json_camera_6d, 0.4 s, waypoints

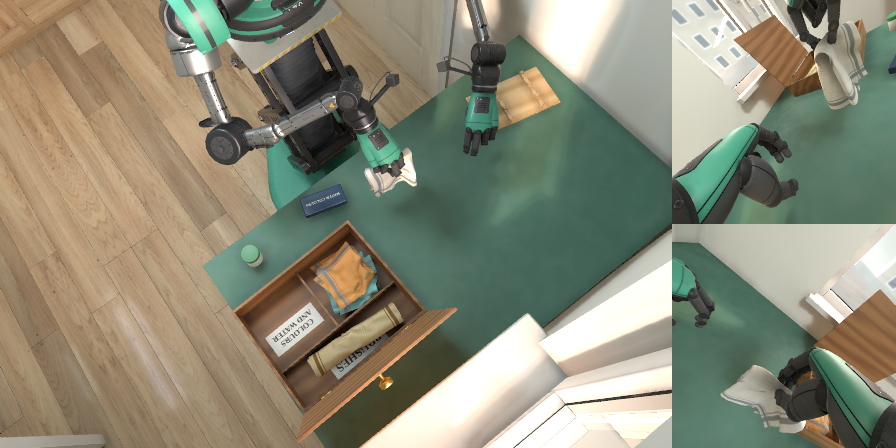R 127 -143 1337, 13 34 93, 59 73 -35, 1, tips 17 43 122, 23 59 124, 6 58 124, -10 43 56, -22 42 51. L 341 -205 1418, 9 56 82, 17 -82 54, 30, tips 15 -24 125, 24 -69 125, 6 -69 125, -10 -40 66, -21 -39 60. Base. Camera 2203, -12 -33 -93
{"right": {"position": [0.127, -0.143, 1.337], "rotation": [0.799, -0.591, 0.108, 0.587, 0.730, -0.350], "gripper": 0.001, "thumb": [0.017, 0.043, 0.122], "index": [0.023, 0.059, 0.124], "middle": [0.006, 0.058, 0.124], "ring": [-0.010, 0.043, 0.056], "little": [-0.022, 0.042, 0.051]}, "left": {"position": [0.341, -0.205, 1.418], "rotation": [-0.981, -0.094, 0.171, 0.173, -0.821, 0.544], "gripper": 0.030, "thumb": [0.015, -0.024, 0.125], "index": [0.024, -0.069, 0.125], "middle": [0.006, -0.069, 0.125], "ring": [-0.010, -0.040, 0.066], "little": [-0.021, -0.039, 0.060]}, "base": [0.000, 0.000, 0.000]}

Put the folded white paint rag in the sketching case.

{"right": {"position": [-0.017, -0.089, 1.340], "rotation": [0.798, -0.592, 0.110, 0.590, 0.730, -0.345], "gripper": 0.000, "thumb": [0.017, 0.051, 0.118], "index": [0.022, 0.054, 0.122], "middle": [0.006, 0.053, 0.122], "ring": [-0.010, 0.043, 0.056], "little": [-0.022, 0.042, 0.051]}, "left": {"position": [0.342, -0.205, 1.418], "rotation": [-0.981, -0.094, 0.170, 0.173, -0.821, 0.544], "gripper": 0.030, "thumb": [0.015, -0.024, 0.125], "index": [0.024, -0.069, 0.125], "middle": [0.006, -0.069, 0.125], "ring": [-0.010, -0.040, 0.066], "little": [-0.021, -0.039, 0.059]}, "base": [0.000, 0.000, 0.000]}
